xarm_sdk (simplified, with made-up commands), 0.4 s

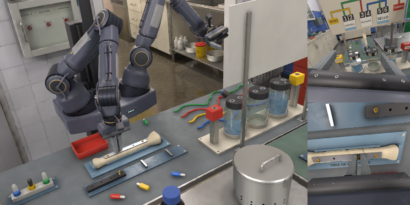R 421 -119 53, 0 0 -100, 0 -100 0, 8. L 318 544 299, 100 -4 -8, -6 -96 -27, 110. Base. Camera 1341 -429 741, -78 41 -47, 51 86 -9
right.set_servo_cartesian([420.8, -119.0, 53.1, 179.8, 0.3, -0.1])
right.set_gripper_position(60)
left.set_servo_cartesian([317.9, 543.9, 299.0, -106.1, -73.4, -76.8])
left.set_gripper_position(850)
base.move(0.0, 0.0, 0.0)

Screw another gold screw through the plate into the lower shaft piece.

right.set_servo_cartesian([420.5, -119.9, 52.6, 179.7, 0.3, -0.1])
right.set_gripper_position(176)
left.set_servo_cartesian([318.1, 544.2, 298.7, -105.8, -73.3, -77.1])
base.move(-0.1, 0.0, 0.0)
